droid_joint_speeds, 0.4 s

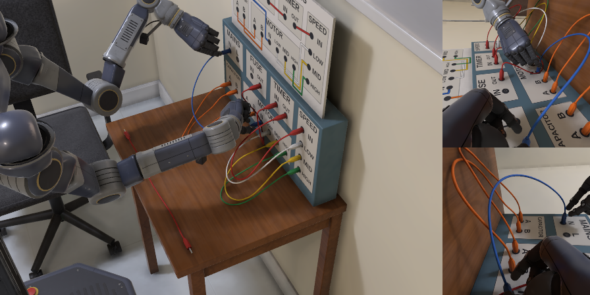R joints -38 42 48 71 27 -65 -120, 660 9 81, 76 12 -63, -1 98 17, 7, tips 15 31 124, 15 63 126, 6 44 70, -10 40 62, -21 40 56. L joints 2 51 22 79 34 -95 -114, 655 215 206, 76 1 -65, -1 100 0, 6, tips 15 -31 124, 16 -62 125, 7 -43 70, -10 -41 62, -21 -39 57. Torso joints 527. Base. Camera 137 -1064 1120, 27 67 -69, 91 -41 -3

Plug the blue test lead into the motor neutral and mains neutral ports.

[-0.35, -0.31, 0.11, 0.70, 0.00, -0.22, 0.31, 0.88, -0.001, 0.002, 0.000, -0.001, 0.000, 0.002, 0.000, 0.000, 0.008, 0.000, 0.000, 0.003, -0.001, -0.001, 0.004, -0.05, -0.14, 0.09, 0.59, 0.06, -0.40, 0.22, 0.88, -0.001, 0.000, -0.001, -0.001, 0.001, -0.002, 0.000, 0.000, 0.007, 0.000, 0.001, 0.004, -0.001, 0.000, 0.004, 0.000, -0.001, 0.000, 0.001]
